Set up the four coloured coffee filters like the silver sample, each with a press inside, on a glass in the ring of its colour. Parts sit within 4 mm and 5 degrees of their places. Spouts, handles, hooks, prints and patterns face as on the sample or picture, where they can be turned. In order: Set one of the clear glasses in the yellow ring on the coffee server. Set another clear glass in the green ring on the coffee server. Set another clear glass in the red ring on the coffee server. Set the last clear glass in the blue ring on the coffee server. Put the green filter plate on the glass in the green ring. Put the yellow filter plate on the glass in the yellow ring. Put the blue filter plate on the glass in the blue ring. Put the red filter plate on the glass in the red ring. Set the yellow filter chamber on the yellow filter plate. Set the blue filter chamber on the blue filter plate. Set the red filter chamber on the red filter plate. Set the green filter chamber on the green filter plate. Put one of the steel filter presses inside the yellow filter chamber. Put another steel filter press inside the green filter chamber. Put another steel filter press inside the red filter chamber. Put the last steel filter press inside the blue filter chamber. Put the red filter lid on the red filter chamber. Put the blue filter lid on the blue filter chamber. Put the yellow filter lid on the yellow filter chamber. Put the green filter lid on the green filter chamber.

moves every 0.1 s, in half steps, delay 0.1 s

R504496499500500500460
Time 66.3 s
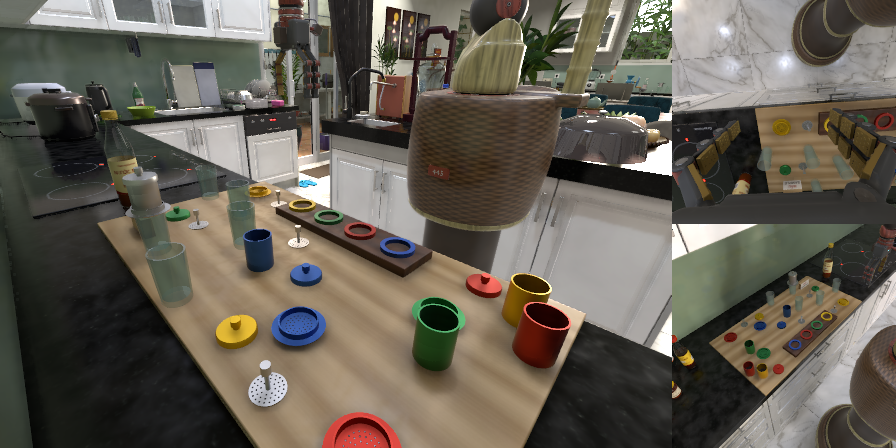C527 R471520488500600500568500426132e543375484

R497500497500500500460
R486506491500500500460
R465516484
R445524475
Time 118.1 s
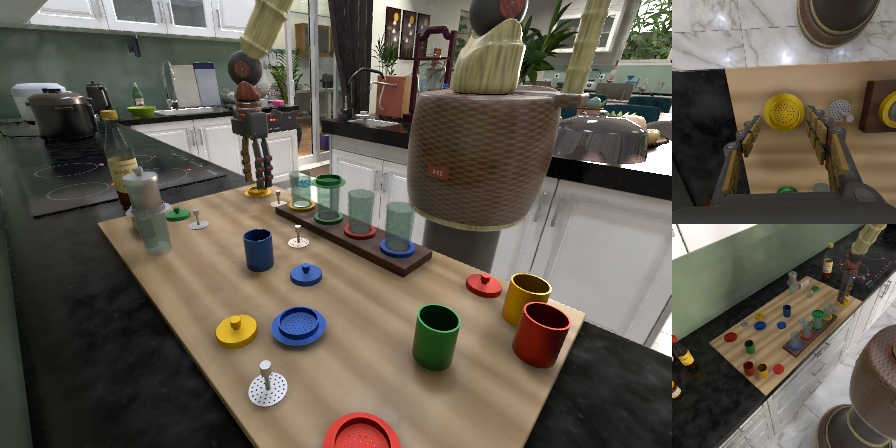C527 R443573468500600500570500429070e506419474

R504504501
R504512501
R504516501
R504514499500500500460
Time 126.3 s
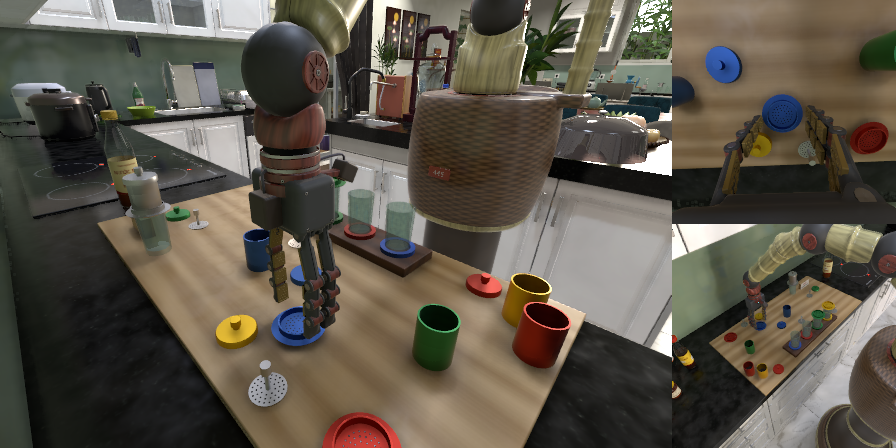C527 R486573334500600500570500428070e536436399

hold
R498496506
R497496508
hold
hold
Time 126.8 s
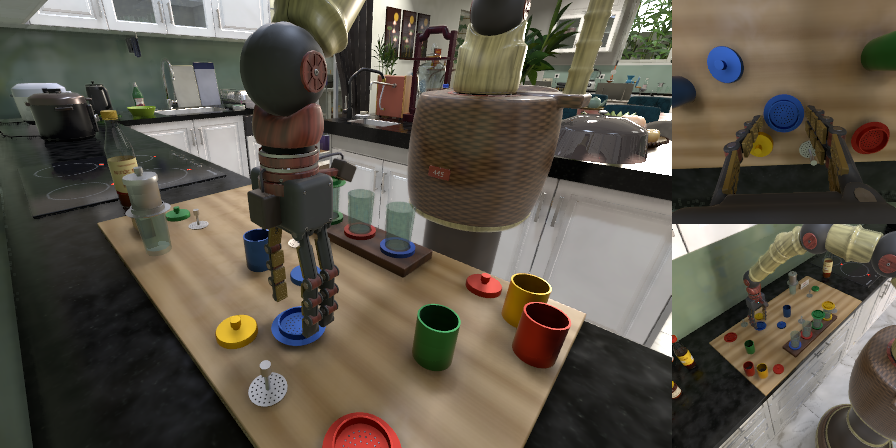C527 R486573335500600500570500428070e535435400

hold
R501504503
R501512504
R499516504
R499512502500500500460
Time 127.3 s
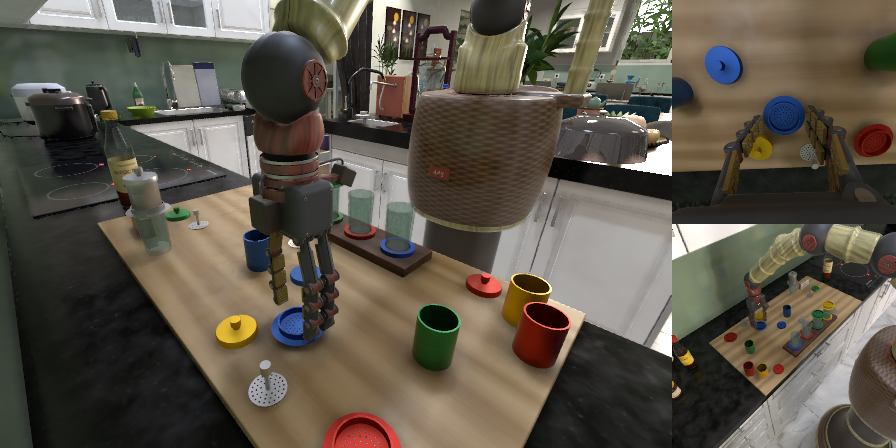C527 R486575335500600500570500428070e535437399

R501508503500500500460
R501504504500500500460
R501500504
R501498503497500501460
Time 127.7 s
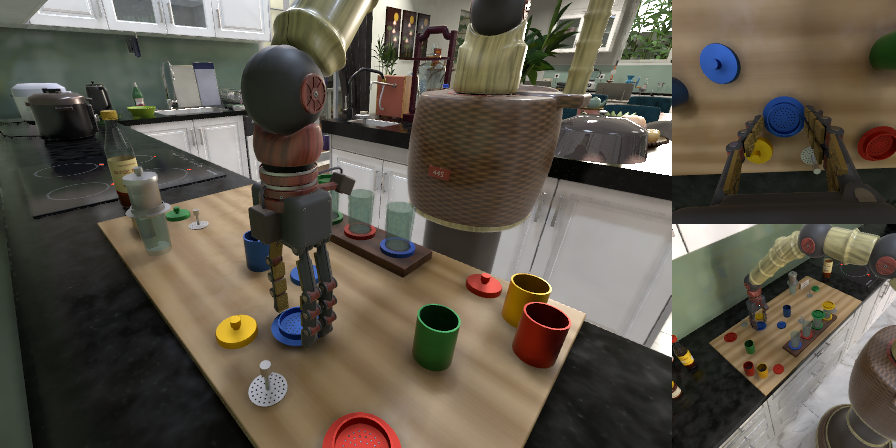C527 R486577335500600501570500428063e535439399

R501496503497500501460
R501496503500500500490
R501496504500500500490
R501496504500500500490
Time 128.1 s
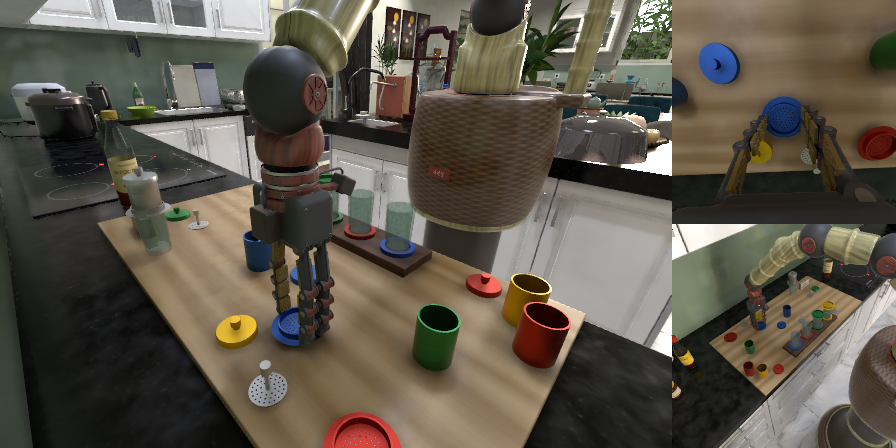C527 R486578335500600500570500428054e535439399

hold
hold
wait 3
R501484503
R503468505
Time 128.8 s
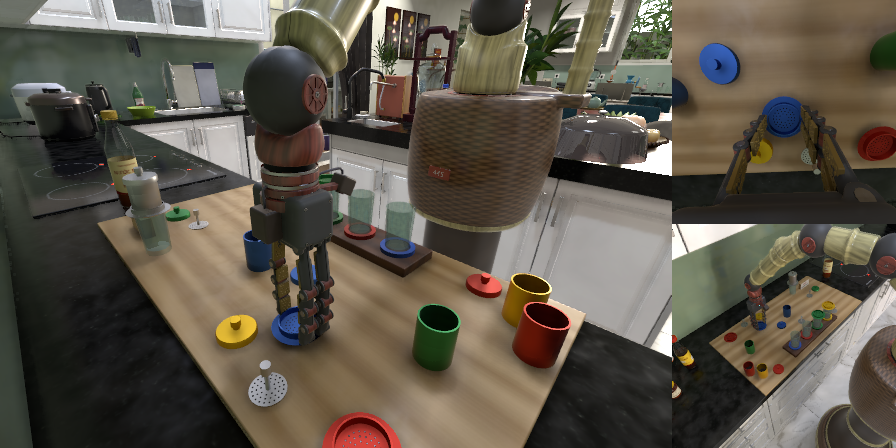C527 R486577335500600500570500428054e535439399

R509444511
R518430523
R535428541
R548438558
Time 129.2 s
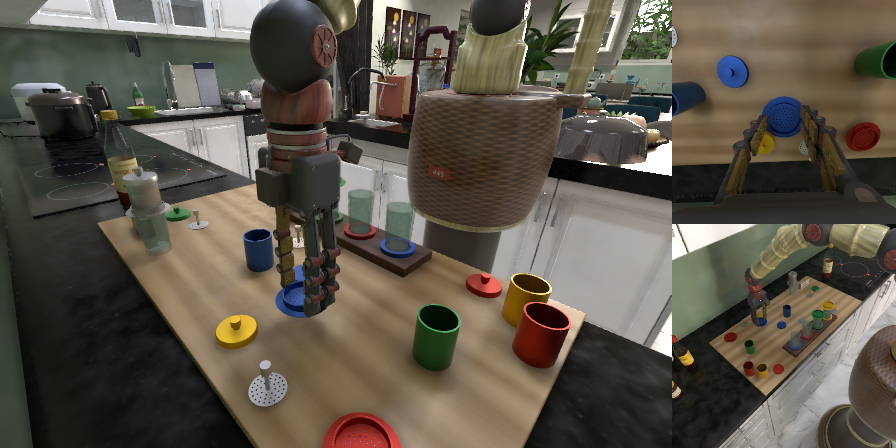C527 R488566338499600499570500428054e537429402

R558446566
R560452571
R562456574
R564458574
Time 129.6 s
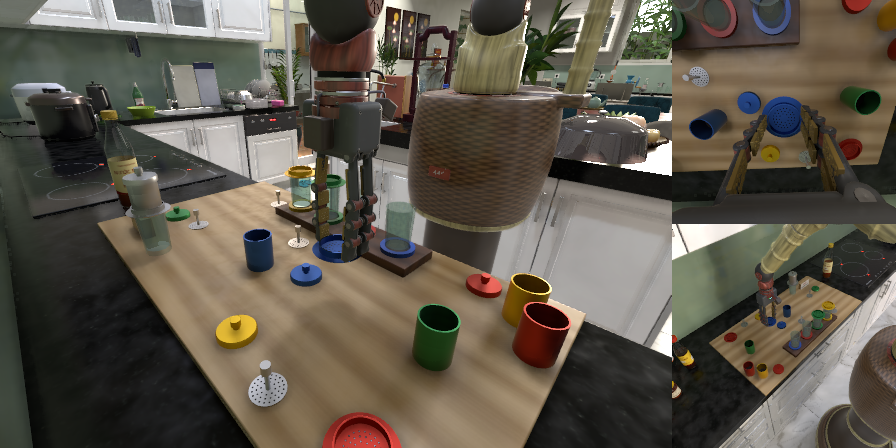C527 R501555353499600499570500428054e545411410

R564458574
R564460574
R565464577
R565472577
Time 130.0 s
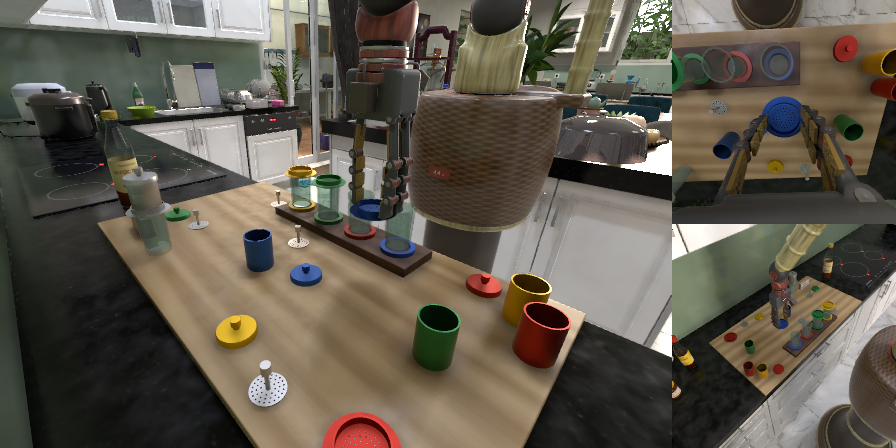C527 R515547368499600499570500428054e554396421

R559486569
R548500556
R531514538
R514520520
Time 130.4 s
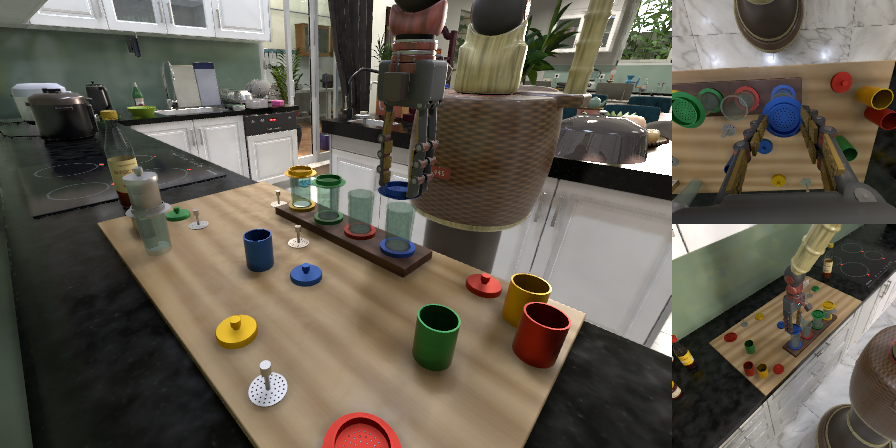C527 R527545382499600500570500428054e561388429

R505516510
R503510505
hold
hold
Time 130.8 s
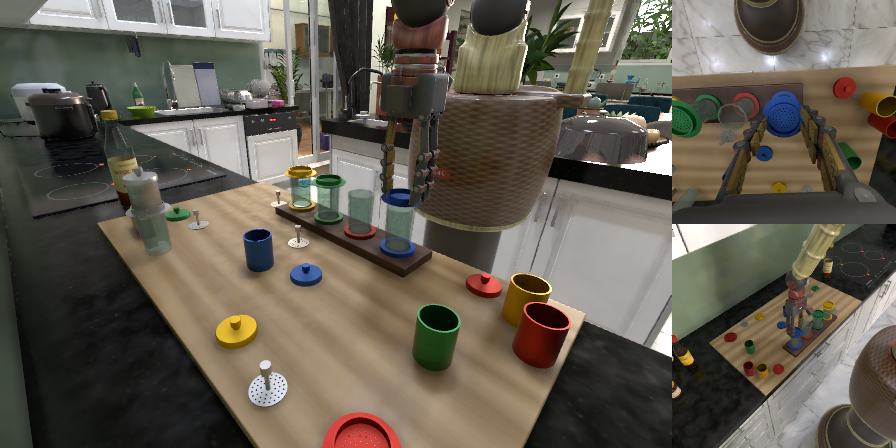C527 R528549383500600500570500428054e560390428

hold
hold
hold
hold
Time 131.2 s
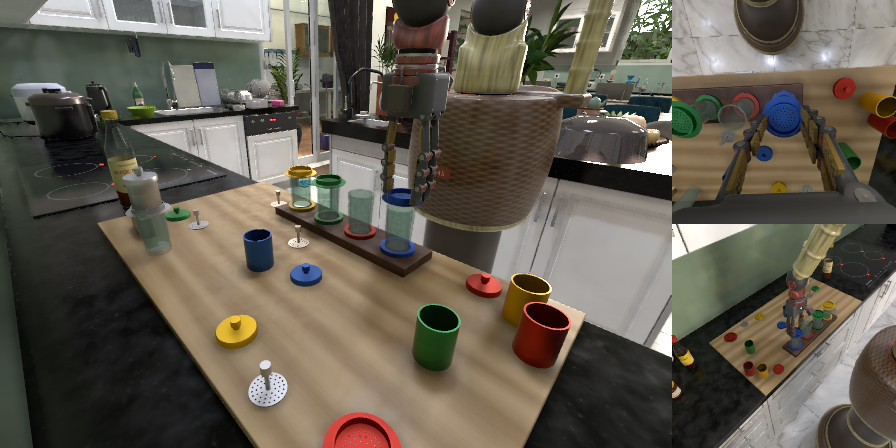C527 R528549383500600500570500428054e560390428

hold
R499498502
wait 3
R499502504
R499510504
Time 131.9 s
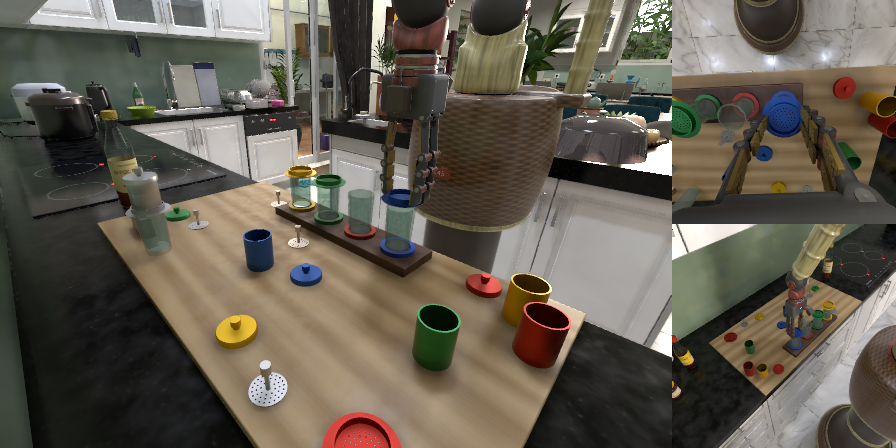C527 R528549383500600500570500428054e560390428

R501512504
R501510503
R501506503
R501502503
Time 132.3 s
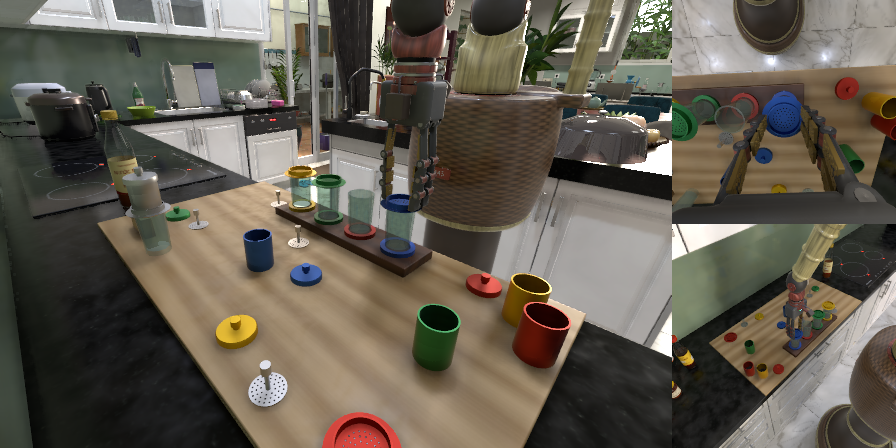C527 R528552383500600500570500428054e559392426

hold
R501498504
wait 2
R499498502500500500510
hold
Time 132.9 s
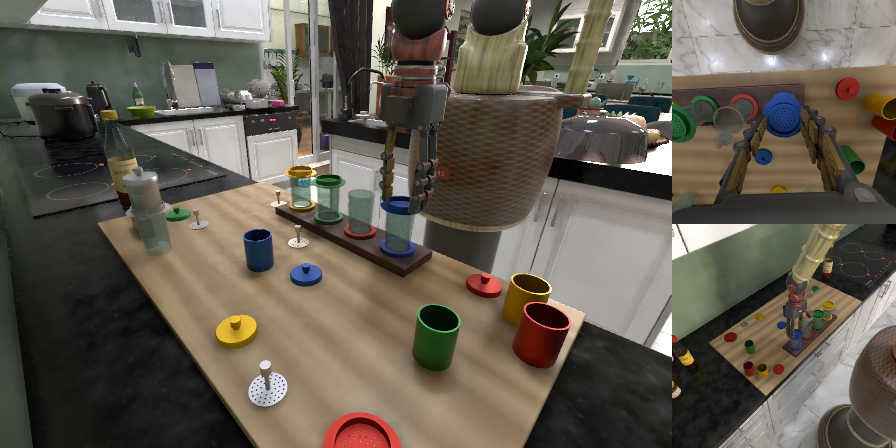C527 R528552383500600500570500428054e559392426

hold
hold
hold
hold
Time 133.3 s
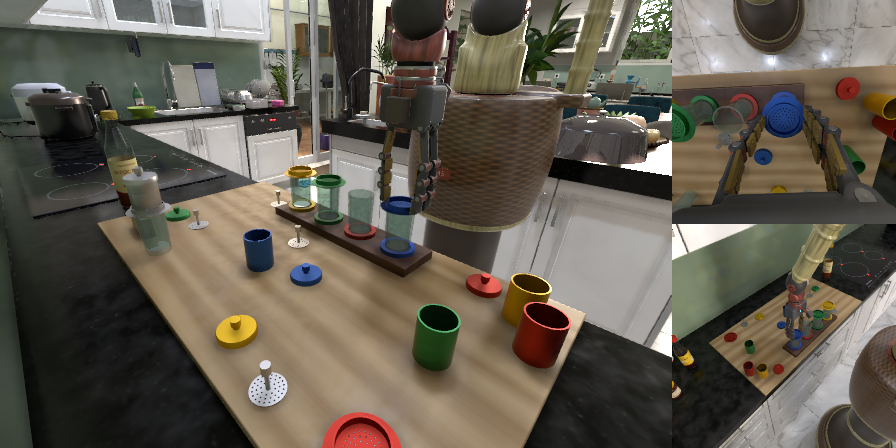C527 R528553383500600500570500429064e559392426

hold
hold
R499482502500500500506
R497470495
R493466472
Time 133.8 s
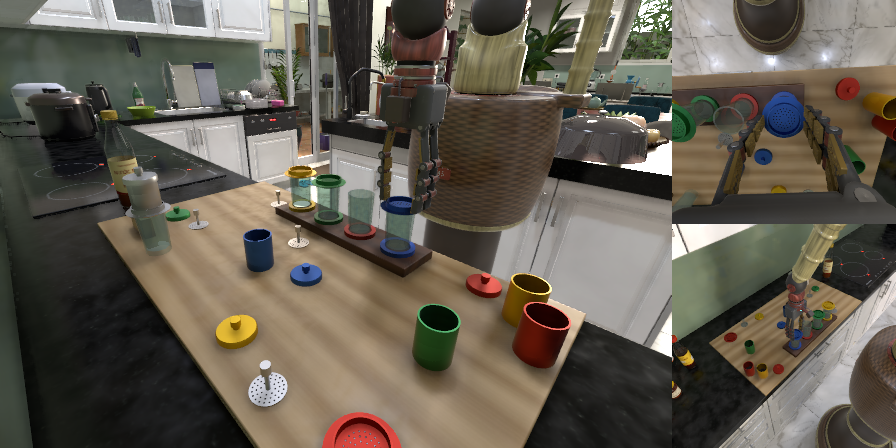C527 R528552383500600500570500429064e559392426

R486474447
R479492419
R474508403
R472520396
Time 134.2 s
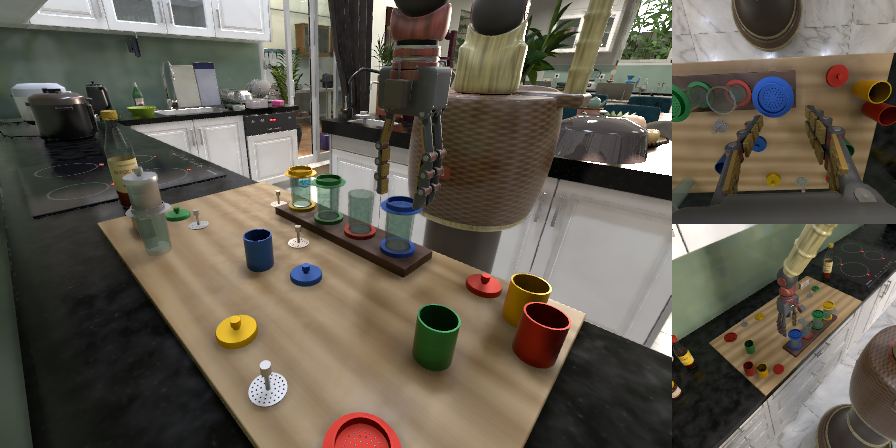C527 R525547371500600500570501428070e559393423

R471524397
R474526401
R474524401
R474524401
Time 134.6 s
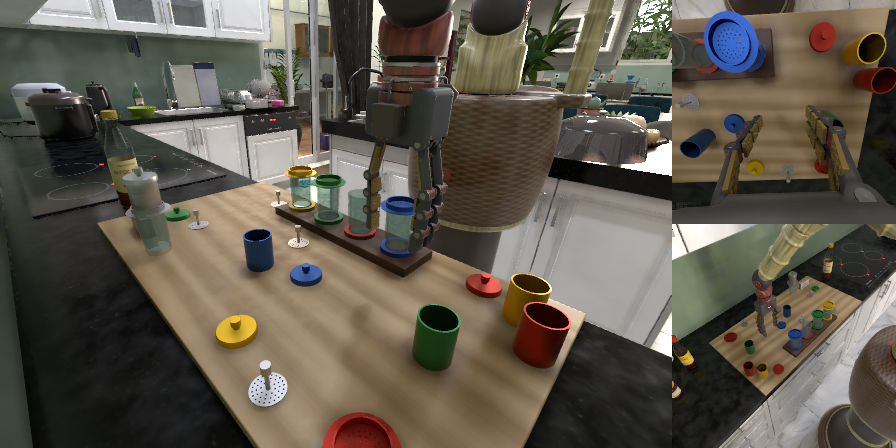C527 R519553348500600502570501428070e555406409

R473526400
R473528400
R473528398
R473528398
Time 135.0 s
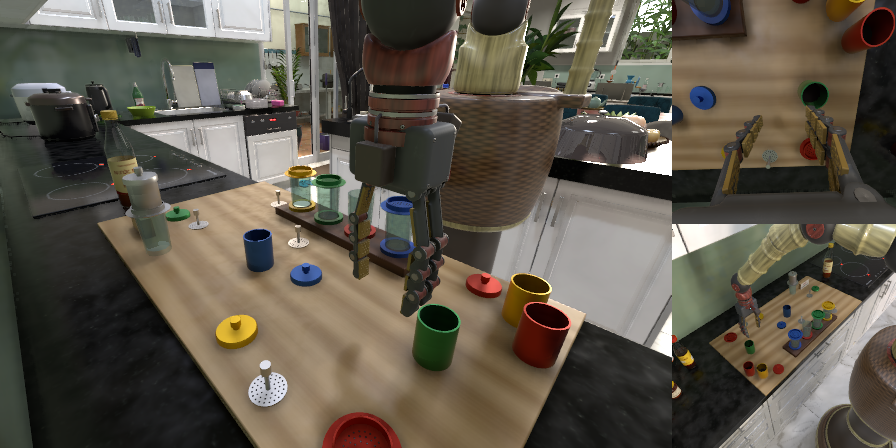C527 R513559325500600502570501428070e552422396

R474530403
R474530413
R478530423
R484526446496500501500
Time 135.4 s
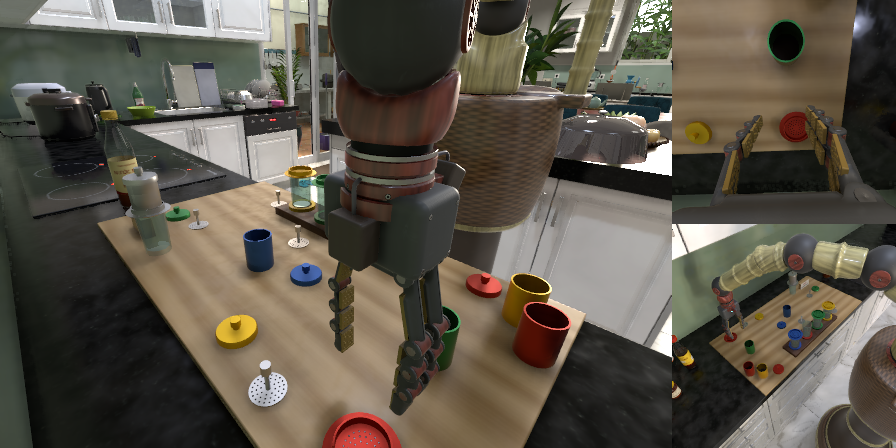C527 R507567303500600502570501428070e549446385

R492522468
R496512486
R500506500
R501500504
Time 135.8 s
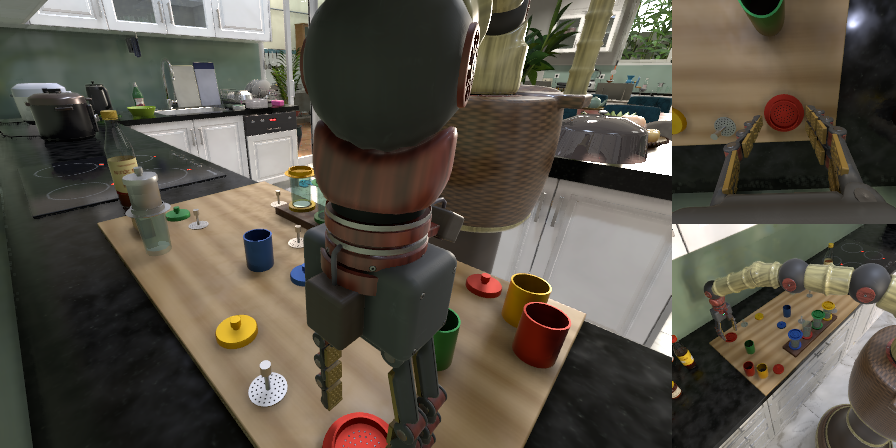C527 R504572294500600501570501428070e548463382

R501498504
hold
hold
hold
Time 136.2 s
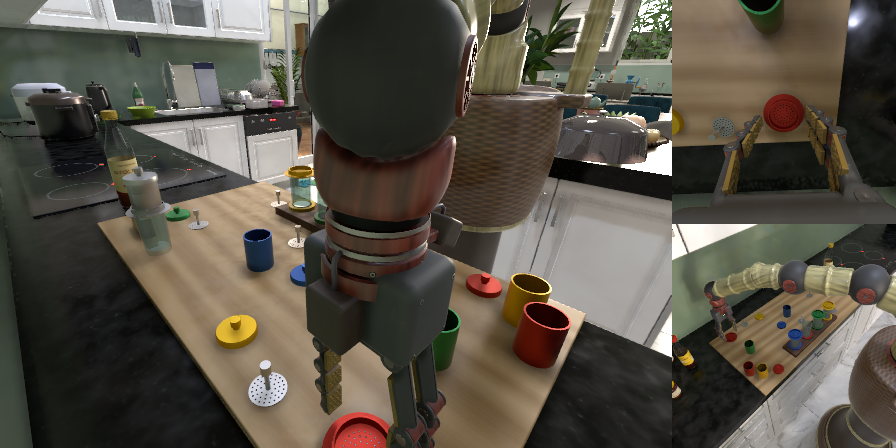C527 R504573294500600500570500428070e548463382

hold
hold
R502494507
R504492508
R504492508
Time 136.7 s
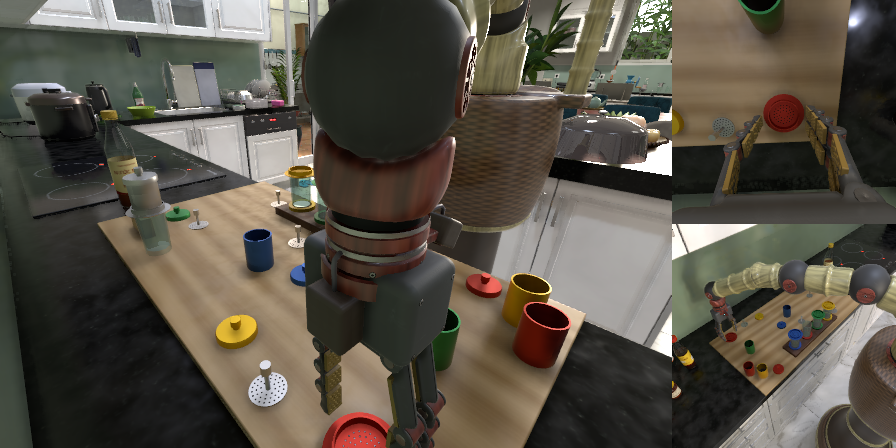C527 R504573294500600500570500428070e548463382

hold
hold
R502504507
R501512504
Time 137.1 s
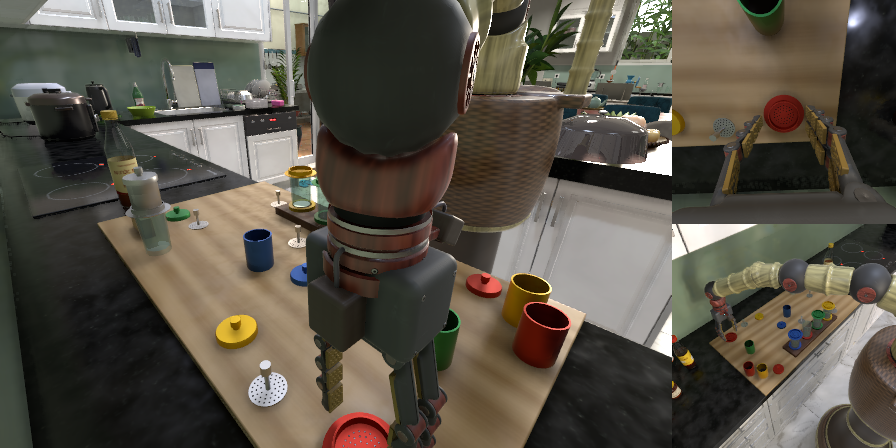C527 R504573294500600500570500428070e549462382

R501514504
R501510504500500500460
R502506507500500500460
R502504507500500500460
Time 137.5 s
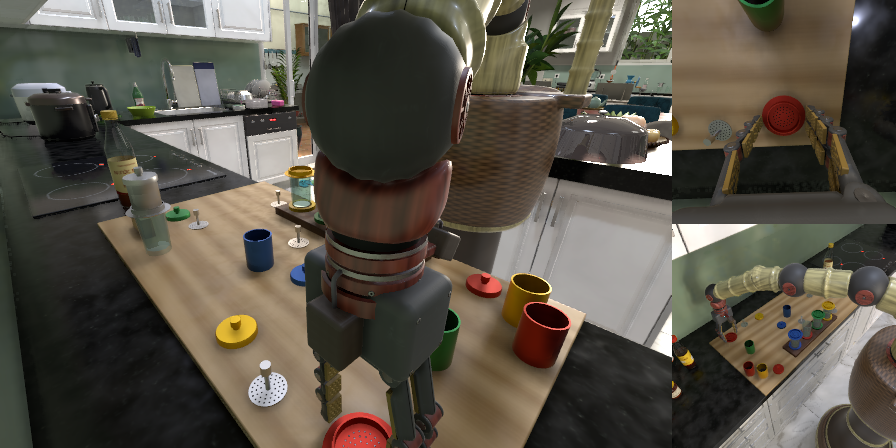C527 R504577294500600501570500428070e548467382

R503498505
R502496507500500500460
R502494507498500499460
R502496507498500499460
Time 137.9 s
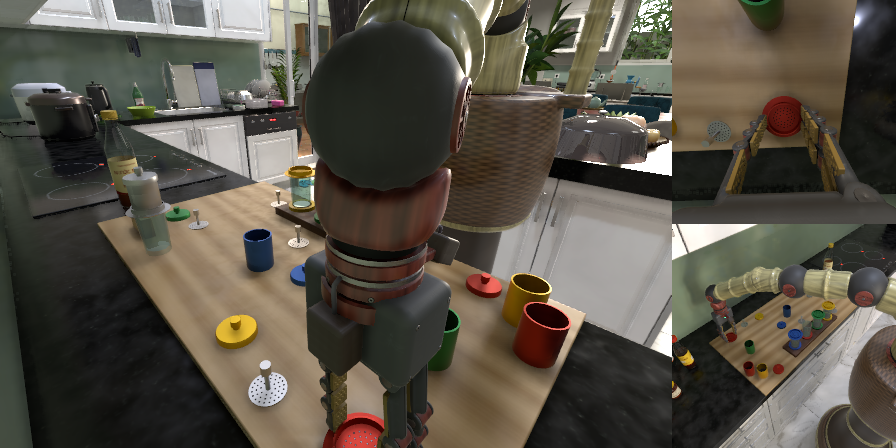C527 R504577294500600501570500428055e548467381

R503496505500500500490
R503496505500500500490
R503496505500500500490
hold
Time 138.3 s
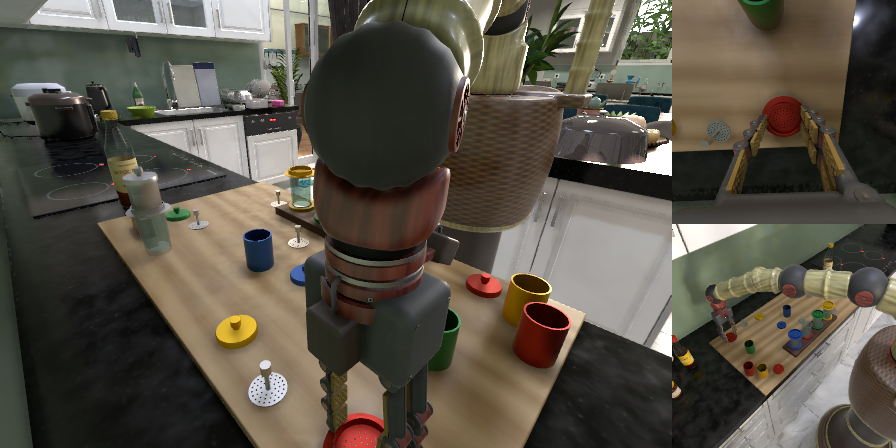C527 R504577294500600500570500428054e548467382

hold
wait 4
R504496508
hold
hold
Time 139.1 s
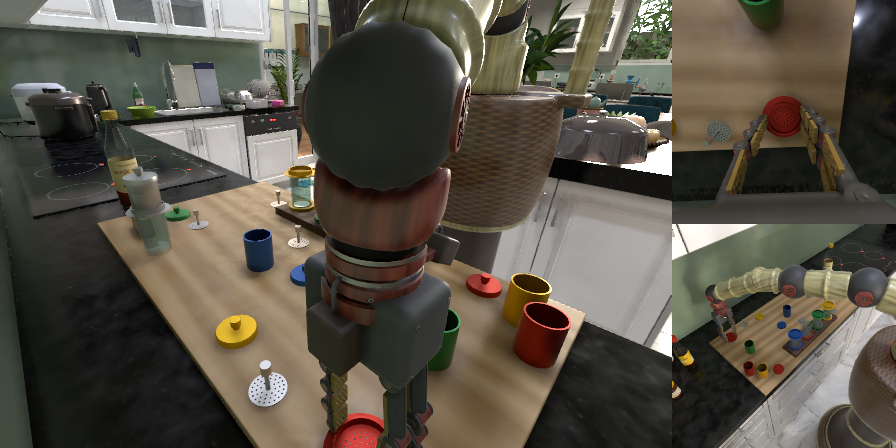C527 R504577294500600501570500428054e548467381

R502498507
hold
R501496509
R502486513
R501474522
R502462543
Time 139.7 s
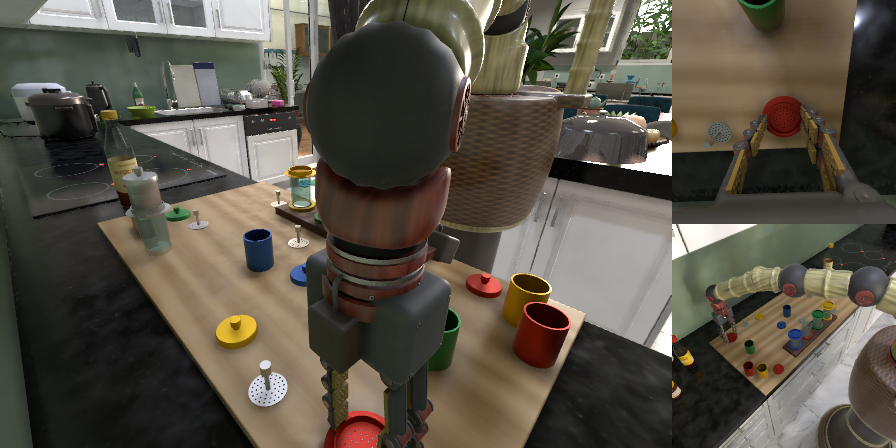C527 R505577295500600501570500428054e548466382

R506456570
R508456589
R507456599500500500500
R506458601
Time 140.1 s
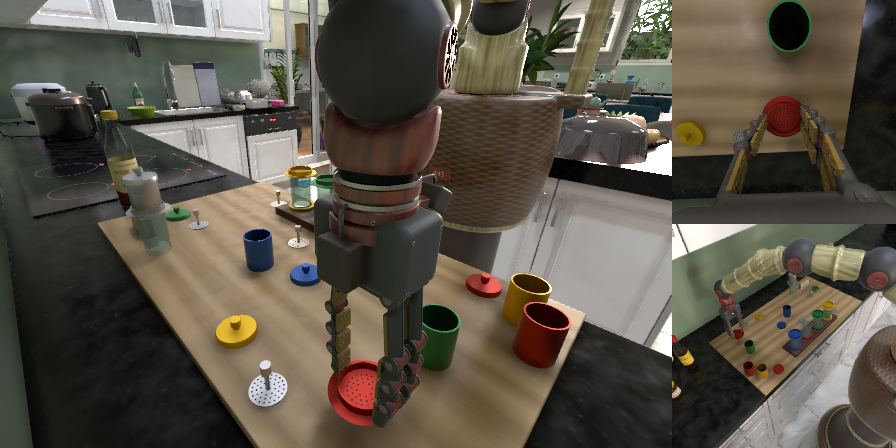C527 R506569307500600499570500428054e548443388

R504458601
R504460601
R507460599
R506458601
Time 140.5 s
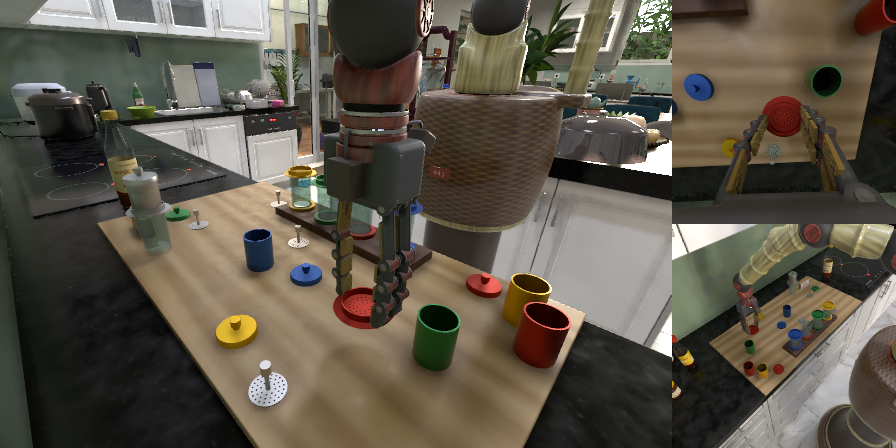C527 R507561329500600499570499428054e549422399

R506458601
R506458601
R504460601
R504460601
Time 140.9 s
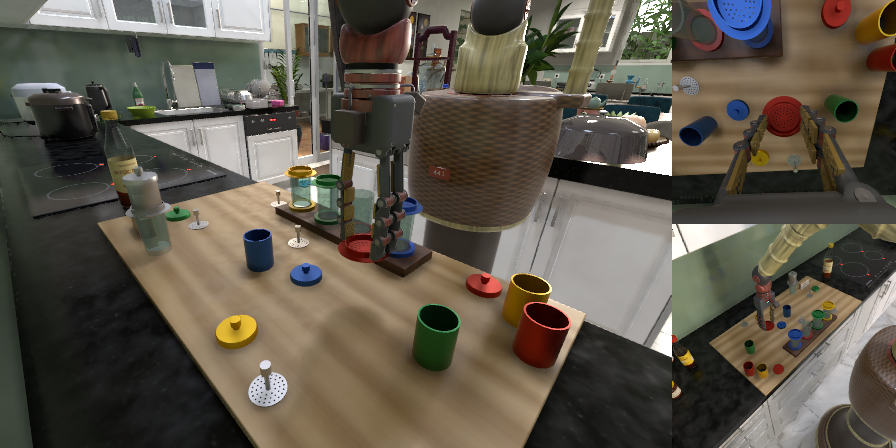C527 R509553351500600499570499428054e550407412

R504462601
R504462601
R505466603
R505474603
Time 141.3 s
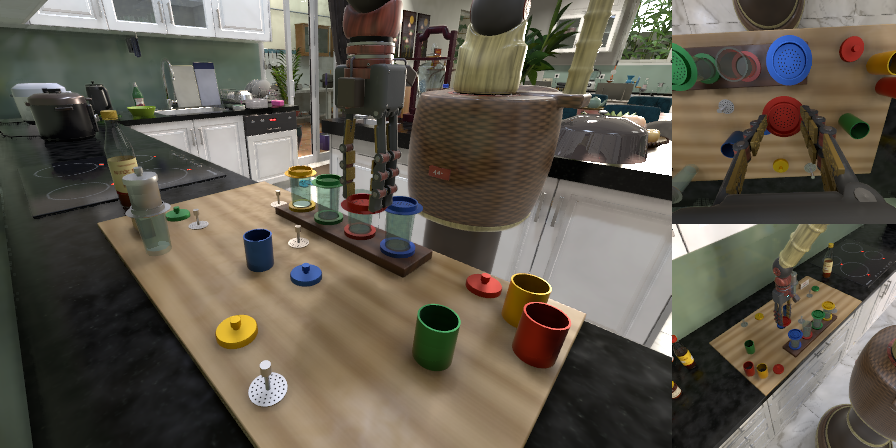C527 R510545373500600499570499428054e552394425

R505484603
R503498592
R502514575
R501522547
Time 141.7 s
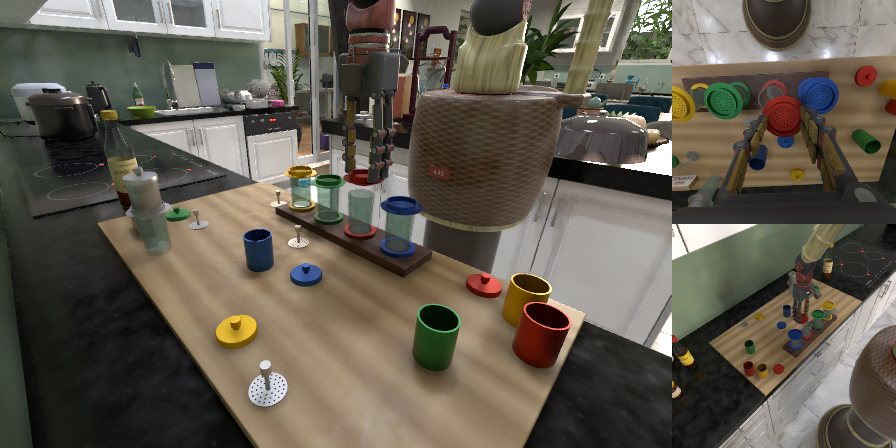C527 R511542394500600499570499428054e554387438

R501526523502500501500
R501520509
R501512504
hold
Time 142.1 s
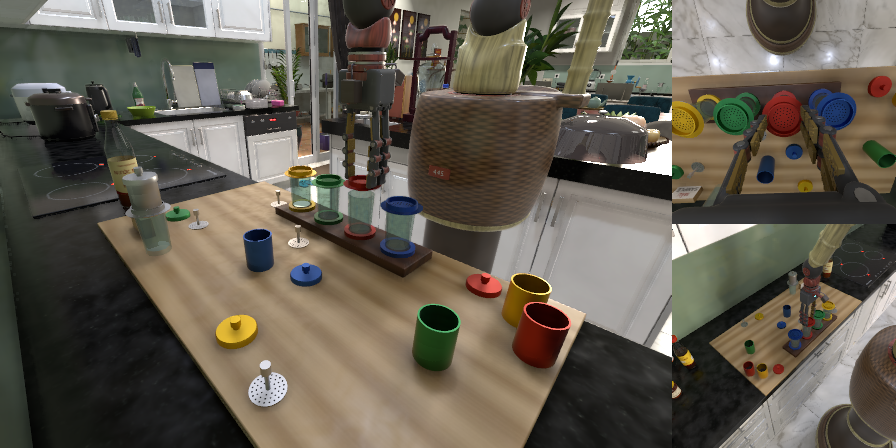C527 R512548400500600500570500428054e552389438

hold
hold
hold
hold
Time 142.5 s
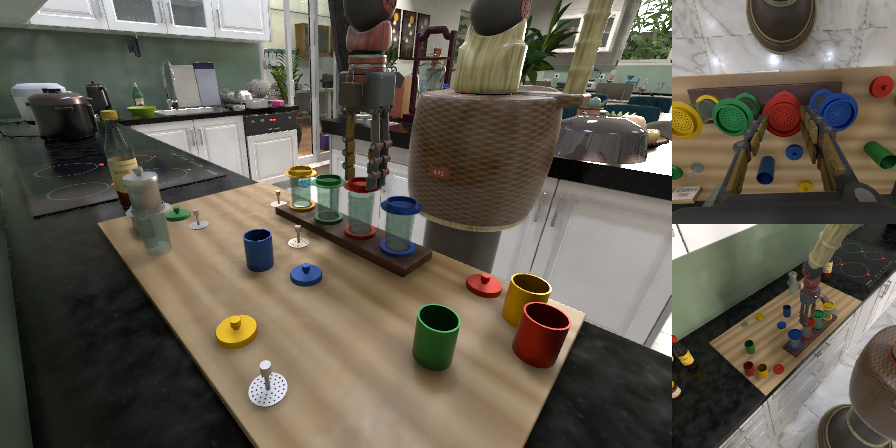C527 R512549400500600500570500428054e552390438

hold
hold
R499498502
R498498499
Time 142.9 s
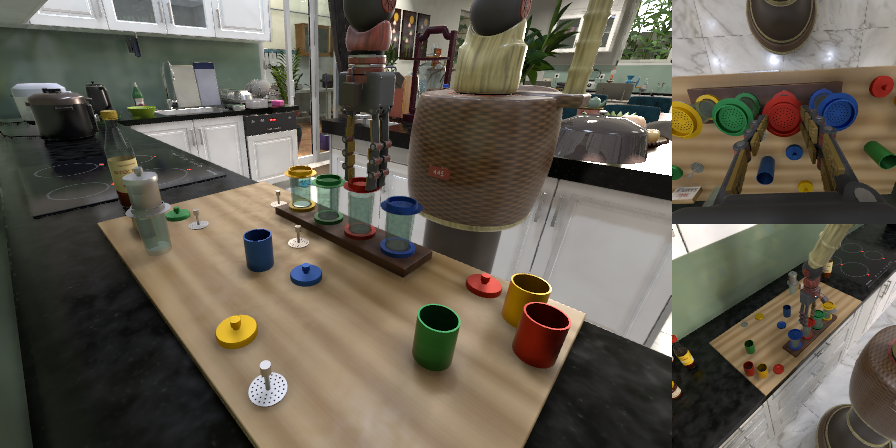C527 R512549400500600500570500428054e552390438

hold
hold
hold
R501502503
R501510503
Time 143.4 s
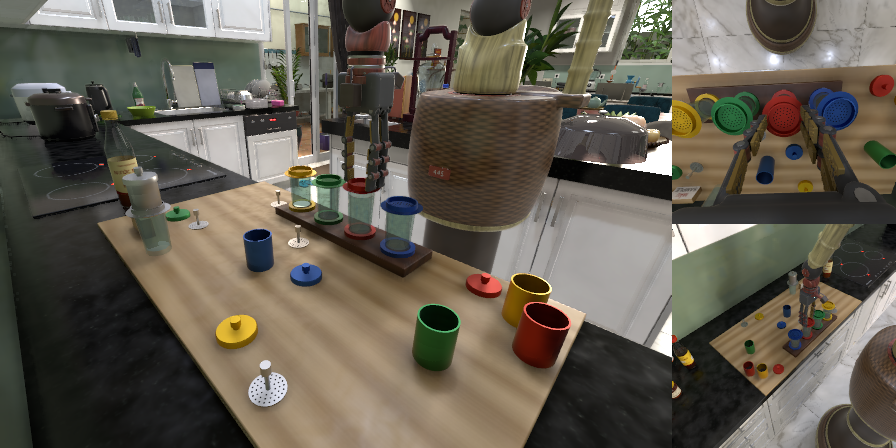C527 R511549400500600500570500428054e551390438

R501514503
R501512504
R501506504
R501502504
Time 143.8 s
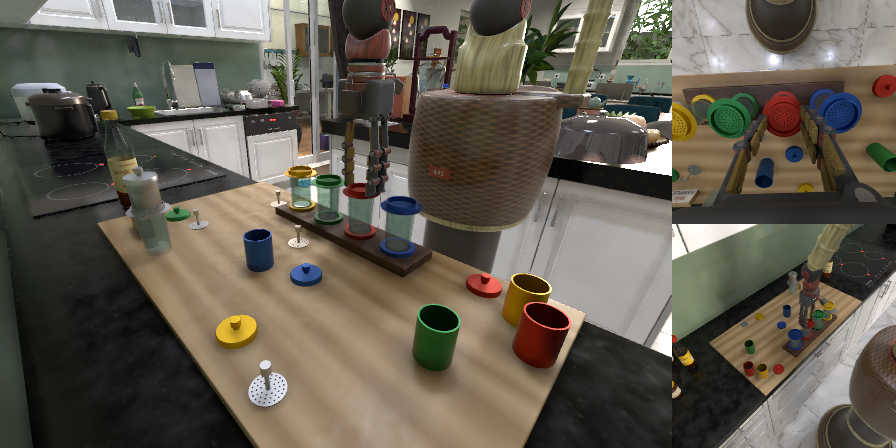C527 R511552400500600500570500428054e550392436

R501500503
hold
hold
R501500503500500500511
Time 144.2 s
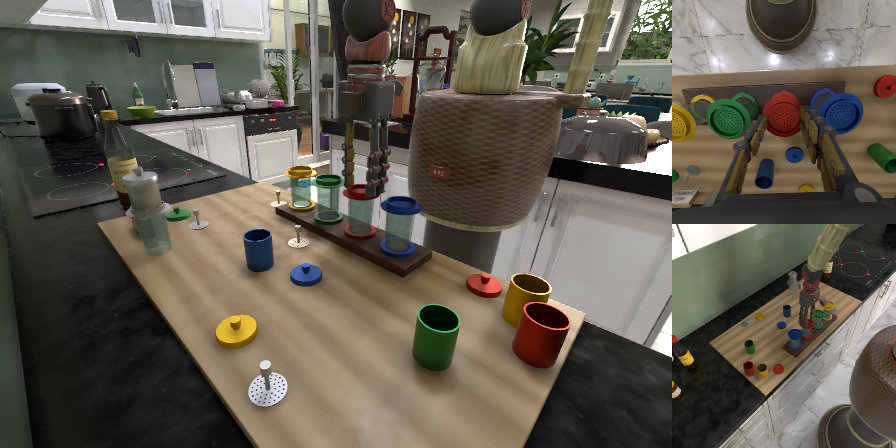C527 R511552400500600500570500429054e550392436

R501498504
hold
hold
hold
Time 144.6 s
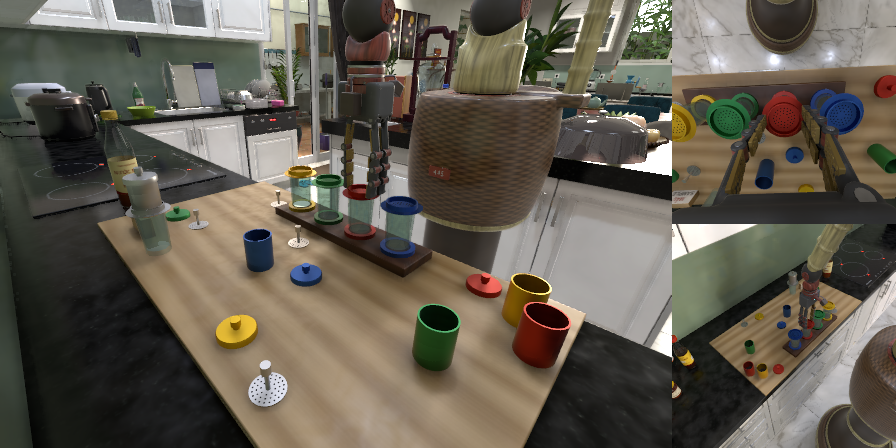C527 R511552400500600500570500429061e550392436

R501496503
hold
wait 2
R502484501
R508470494
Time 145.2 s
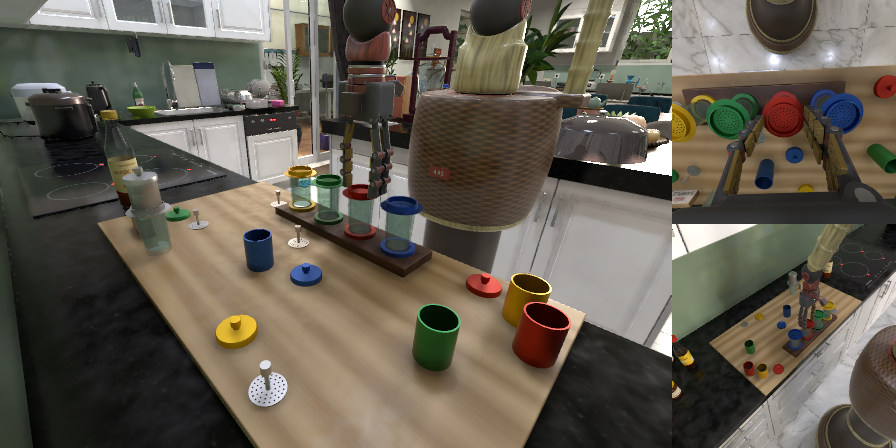C527 R512552400500600500570500429065e551391436

R528464474
R548468453500498500500
R562478434500496500500
R572488423500496500500
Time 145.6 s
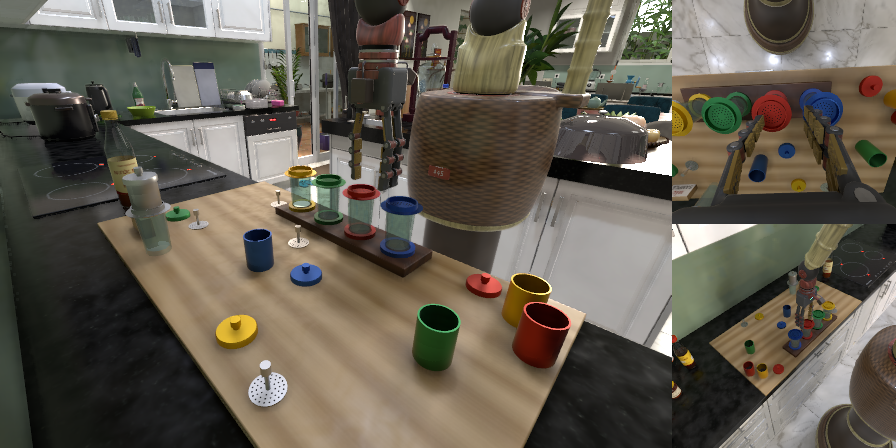C527 R517546394499600500570501429065e556388435

R577496421499496497500
R576500420499496497500
R574504424498496499500
R576506424498496499500
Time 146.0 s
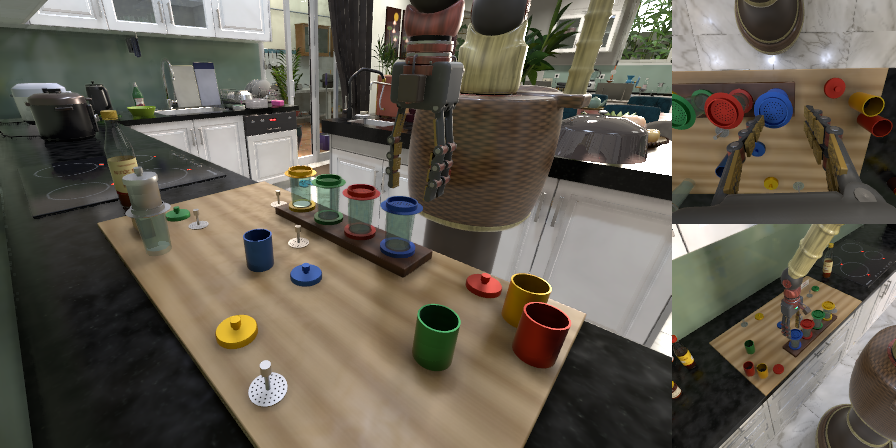C527 R533545376499600501572501431065e565389427

R577508422499496497500
R575512422499496497500
R575518422498496499500
R574524426498496499500
